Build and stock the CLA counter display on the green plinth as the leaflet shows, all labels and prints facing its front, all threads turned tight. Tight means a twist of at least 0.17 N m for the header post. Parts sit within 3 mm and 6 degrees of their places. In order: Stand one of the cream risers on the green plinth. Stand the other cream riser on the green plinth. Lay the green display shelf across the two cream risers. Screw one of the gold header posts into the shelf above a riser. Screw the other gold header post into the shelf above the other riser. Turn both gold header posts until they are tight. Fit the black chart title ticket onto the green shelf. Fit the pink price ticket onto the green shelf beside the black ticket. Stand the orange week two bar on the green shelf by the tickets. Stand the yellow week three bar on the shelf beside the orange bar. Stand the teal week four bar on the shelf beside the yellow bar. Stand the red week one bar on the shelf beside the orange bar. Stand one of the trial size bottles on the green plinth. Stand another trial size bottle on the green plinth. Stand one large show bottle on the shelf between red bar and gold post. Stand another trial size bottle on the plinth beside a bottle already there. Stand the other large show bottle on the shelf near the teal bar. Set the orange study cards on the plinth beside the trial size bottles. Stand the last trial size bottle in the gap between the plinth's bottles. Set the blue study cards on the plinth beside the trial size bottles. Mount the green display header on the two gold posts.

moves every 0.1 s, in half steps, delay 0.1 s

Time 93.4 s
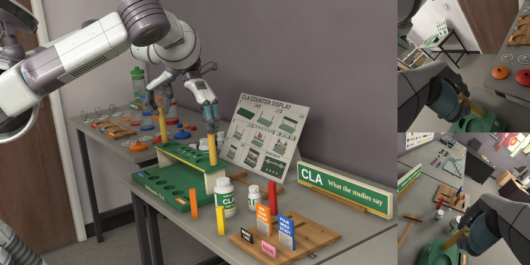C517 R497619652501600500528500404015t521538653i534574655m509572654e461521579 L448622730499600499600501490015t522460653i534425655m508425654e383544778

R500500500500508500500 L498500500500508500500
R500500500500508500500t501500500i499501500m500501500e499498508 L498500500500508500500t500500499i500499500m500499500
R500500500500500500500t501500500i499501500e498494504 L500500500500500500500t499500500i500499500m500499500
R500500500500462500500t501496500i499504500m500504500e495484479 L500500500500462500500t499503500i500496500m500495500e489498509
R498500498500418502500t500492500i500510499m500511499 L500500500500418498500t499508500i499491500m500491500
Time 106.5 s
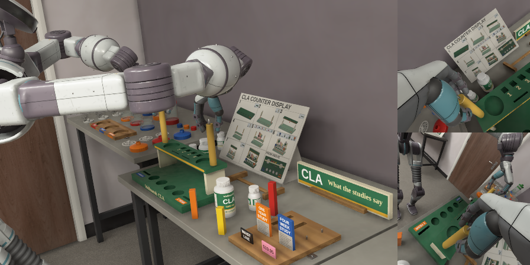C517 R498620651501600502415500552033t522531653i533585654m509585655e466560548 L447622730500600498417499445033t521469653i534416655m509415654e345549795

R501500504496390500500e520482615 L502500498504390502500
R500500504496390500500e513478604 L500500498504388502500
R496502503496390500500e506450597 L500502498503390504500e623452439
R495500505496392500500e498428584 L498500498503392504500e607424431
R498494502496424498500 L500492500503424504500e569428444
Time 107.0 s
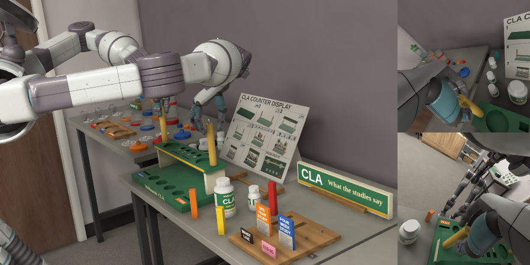C517 R498621652500600502408501461033t522531653i533585654m509585655e469551572 L448623730501600498498498400033t521469653i534416655m509415654e374538783

R496498500496466500500 L498496498503466504500e533472474
R498500498496492500500
hold
hold
hold
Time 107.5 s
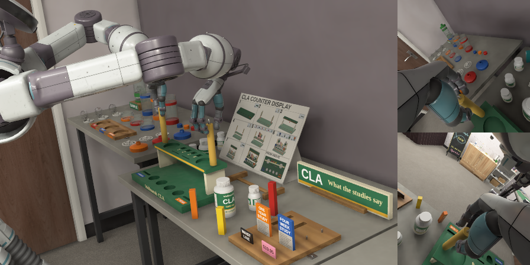C517 R497620652500600500420500439033t522531653i533585654m509585655e468549575 L447622730499600500522500403033t521469653i534416655m509415654e378535779

hold
R500500502
hold
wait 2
Rt499502500i500498500m500497500 Lt500498500i500504499m500502500
Rt499504500i500496500m500494500 Lt500496500i500506499m500504500
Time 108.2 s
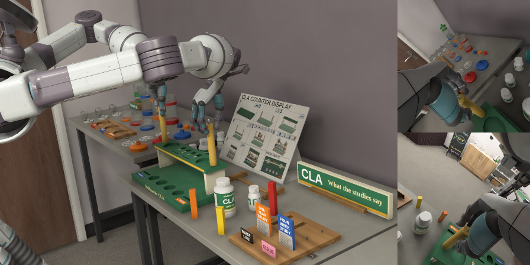C517 R497620652500600500420500439033t522531653i533585654m509585655e468549576 L448622730499600500522500403033t521469653i534416655m509416654e378534779

Rt500504500i500496500 L498500500500498500500i500505500m500504500
Rt500504500i500496500m500494500 Lt500497500i500504500m500504500
Rt500503500i500496500m500494500 Lt500497500i500504500m500504500
Rt500503500i500495500m500497499 Li500505500m500505500
Rt500503500i500495500m500500499 Lt500497500m500505500
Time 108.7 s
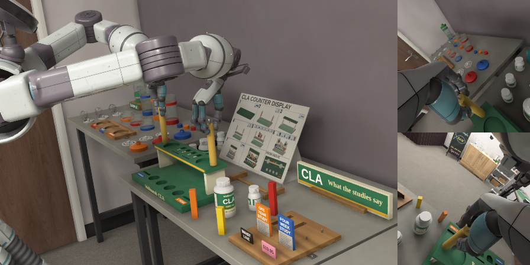C517 R497620652500600500420500439020t521537653i533578655m509576655e468549576 L447622730499600500523500403021t522464653i534424654m509422654e378535779

Rt500499500i500495500 Lt500497500i499500500m500505500
Rt501507498i500497498m499494498 Lt500501500m500505500
R502502500t502517495i499493497m499490497 Lt500497499i499503499m500501499
Lt501486496i499508498m499505497
R500500500t502518494i498491497m500492497 Lt502478494i499511497m499508496
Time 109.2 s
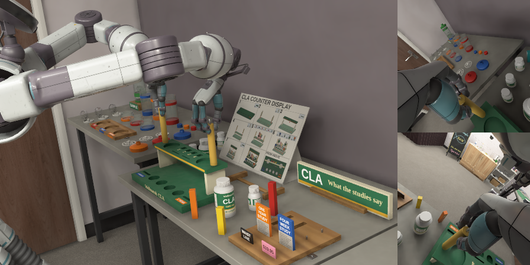C517 R498620652500600500420500439015t522540652i534576654m509574654e468549576 L447622730499600500523500403017t522463653i533426654m509427654e378535779

R500500500500516498500 L502500500500516500500
R500500498500554498500t501518494i498490497m500491497e499504474 L502500500500556500500i498511497e460494517
R502500496500590500500t502521493i498489496m499490496e498506449 L500502500500592500500m499509496
R502500496502606500500t502524492i498487496m499489495 L496502500500608500500t502478493i498512496m499510496
R502500496502608500500t502526491i498486496m499488495e493506410 L498502500498610498500t502475491i498514495m499511495e386522554
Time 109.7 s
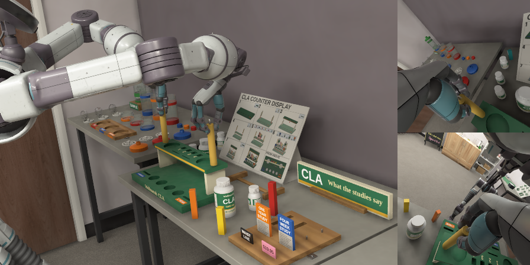C517 R498620652501600500402501478014t522540652i533576654m509573654e468550567 L448622730498600500480500402015t522462653i534426655m509427654e367534785

R500500496502608500500e486498400 L498502502498610498500t503473490i497515494
R500500496502606500500e479492393 L498500502498608498500m499511495
R500500496504602500500e473490390 L498500502498602498500
R500500496504596500500 L500500502496596498500
R500500496504588500500e469482409 L498500500496588500500
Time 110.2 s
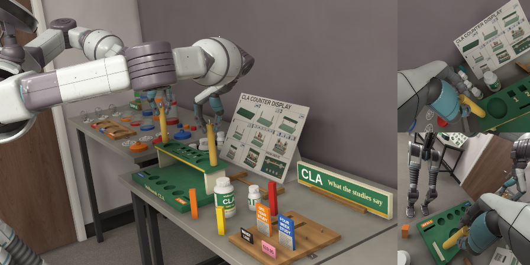C517 R498620652501600499423502564014t521540653i534575654m509573654e463548543 L447622730499600501409499458014t521461652i533426655m508427654e338543796

R499500496504580500500 L500500502496580500500
R498500498502574498500e468462436 L500502502496576500500
R498500498502570498500 L500502502496570500500e467512504
R498500498502566498500 L500500502498566498500
R498500498502564500500e471440474 L502500502498564498500e494516503
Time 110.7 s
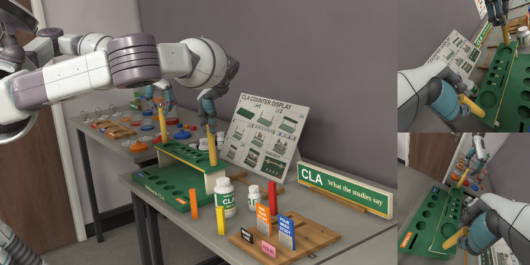C517 R498620651501600499480501598014t521540653i534575654m509573654e456538529 L447622730499600501403499525014t521461652i533426655m508427654e327548797

R498500498502560500500 L502500500498562500500e505534505
R498502500500558498500e470404512 L502500500498560502500e516540504
R498502502500558498500 L500500502498558502500
R496502501500556498500e461360568 L500500502498558502500
R498502498500548500500e465378574 L500500500498550500500e531512498
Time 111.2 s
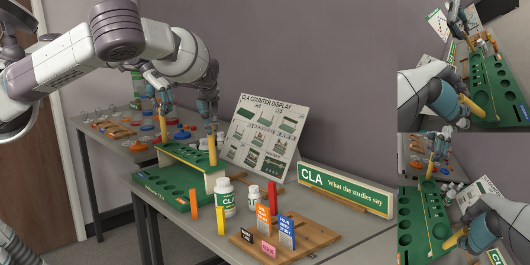C517 R498620651501600500532499595014t521540653i534575654m509573654e448514535 L447622730500600501429500571014t521461652i533426655m508427654e331555798

R499502496498540500500e475422553 L502500500498542500500
R498502498498536500500e488466529 L502500500500536502500
R498502498498536500500e495486509 L502500498500536502500
R500502498500536498500e505512495 L500500496500536502500
R500502500500536498500e511528479 L500500500500536500500
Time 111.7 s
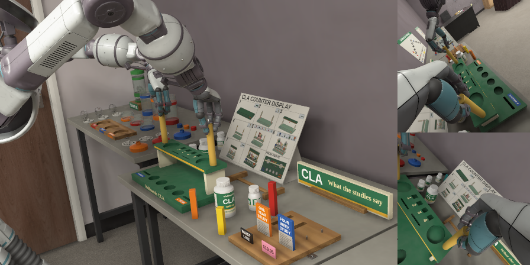C517 R498620651501600500563499578014t521540653i534575655m508573654e445504541 L448622730500600499459501591014t521461652i533426655m508427654e338556797

R498502502498552500500e526560471 L500500500502552500500t502474491i498516494m500511495
R500500502498572500500e537582476 L500500500502574500500
R502500500500590498500e537560511 L504502499502590502500
R502500500500600498500 L504502499502600502500
R500500504498606500500e528488602 L502500500502606502500e609492463
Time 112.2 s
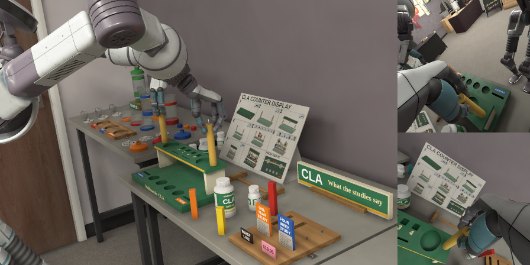C517 R497620651501600501595499530014t521540653i534575655m508573654e453517541 L448622730501600499517500598014t521461652i534426654m508427654e356556793

R499500506498608500500e533510605 L498500502502608502500e604484459
R499500506498608500500 L500500502502610502500e598474456
R500502502498608502500 L502500498504610502500
R500500502496608501500 L502500496506610501500e576482459
R500500502496608501500 L500500498506608501500e561456459
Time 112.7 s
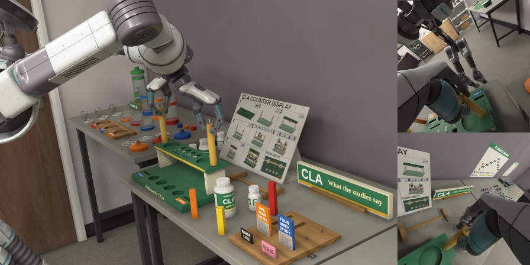C517 R497620651501600502580500440014t521540653i534575655m508573654e460520566 L448623730501600498591501542014t521461652i534426654m508427654e377553784

R498500504496588501500e508506582 L500500500504590500500e547440464
R500500504498548502500 L500500502504550500500
R500500502498516502500
hold
hold
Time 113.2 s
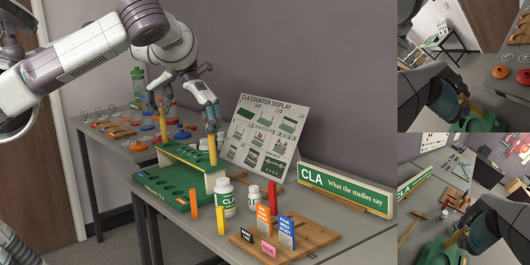C517 R497620652501600500541500409014t521540653i534575655m508573654e461521577 L447622730500600499600500492014t521461652i534426654m508427654e383545779

R500500500500502500500t502515496i498492497m500493497 L500500500500504500500t502485496i498509497m500506497
R500500500500506500500t500501500i500499500m500499500 L500500500500506500500t500499500i500501500m500501500
R500500500500508500500t500499500i500501500m500501500 L500500500500508500500t500501500i500499500m500499500
R500500500500508500500 L502500500500508500500
R500500500500508500500t500500499i500501500m500501500 L502502500500508500500i500499500m500499500
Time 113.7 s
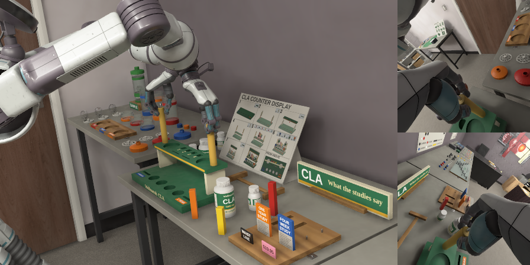C517 R497620652501600500537500407018t521538653i534577655m508575654e461521577 L447622730500600499599500487018t521463653i534425655m508426654e383545779

R502500500500502500500i500501500m500501500 L500500500500500500500t500500499m500499500
R500500500500462500500t501496500i500504500m500505500e495486479 L500500500500462500500t500504500i500496500m500495500e491500507
R500500500500420500500t501492500i499509499m500511499 L500500500500418500500t500508500i500490499m500489500
R496498498500396500500i499508500m500512500e486476420 L500500502500394500500i499491500e456508529
R496498498502390500500t500497500i500504500m500506500e482480403 L498500502500388500500t500503500i499495500m501495500
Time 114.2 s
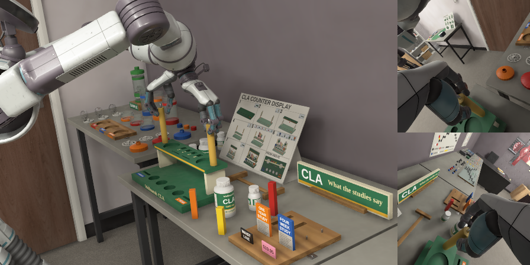C517 R497620652501600499565499424030t521532653i534583654m508583654e459519569 L448623730500600500598500522031t521468653i534418654m508418654e379547782

R497498496502388500500t500500501m500500501 L498498500498388500500t501499500
R499500496502390498500i500499500e481508379 L498500500498388500500e412512543
R499500496502390498500e477518376 L500500500498388498500
R500498496502390500500e473520378 L500498500498390498500
R501500494504398500500 L498500500496396498500
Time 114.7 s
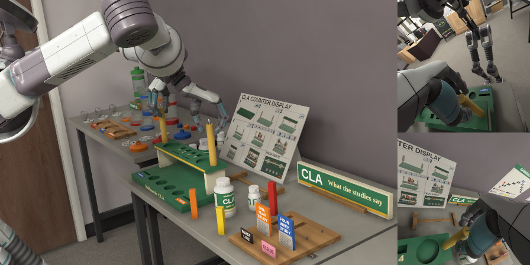C517 R497621651501600498598500521034t521531654i534585655m508585655e454520542 L448623730499600502527499596034t522469653i533415655m509415654e358548792

R500498498504406500500e476516418 L500496500496404498500e400506528
R500502498504418500500e478498451 L500500500496418498500
R502498500504432500500 L500498502497432496500
R504500499502444502500 L498502502498442498500
R504500499502448502500e501530474 L500500500498446498500e449498506
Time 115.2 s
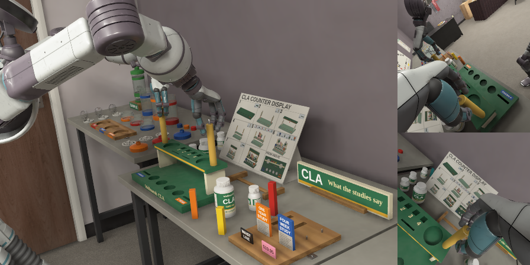C517 R497620651502600499563500578034t521531654i533585655m508585655e450521530 L447623730499600500460499591034t522469653i533415655m509415654e339550796

R504500500502448500500e510566465 L502498498498448498500
R504500499502446500500e516602454 L500498498500446498500
R502500498502446502500e519612462 L500500498500446498500
R502500496502446502500e517612474 L498500498500444498500
R502500498502444502500 L498500500500444498500e473508503
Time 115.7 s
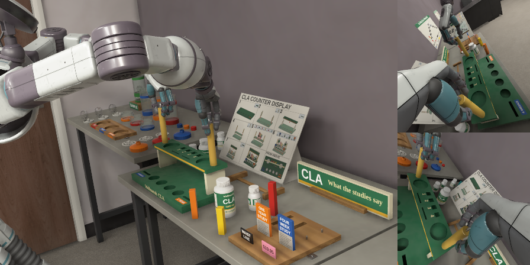C517 R498620651502600500526500597034t521531654i533585655m508585655e453543522 L448623730499600500425500566034t522469653i533415655m509415654e329548797

R502500500500440502500 L500498500500440498500e475524507
R502498502500436500500 L500500500500436498500e487534506
R502504502500434502500 L498504500500434500500e499534506
R502502502500432502500 L500500500500432500500
R502502502500428502500 L502498500502428498500
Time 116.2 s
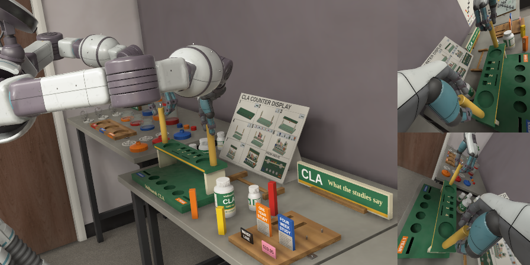C517 R498620651502600501471500596034t521531654i533585655m508585655e459556528 L447623730499600499401499517034t522469653i533415655m509415654e327554798

R502500502498424502500e530524570 L502498500502422498500
R502502502498416502500 L500500500502416500500
R501500504498408500500e532510599 L500502500502408500500
R501504506496402500500 L500504498504400502500
R501500506496396500500e526486616 L502500498504394502500
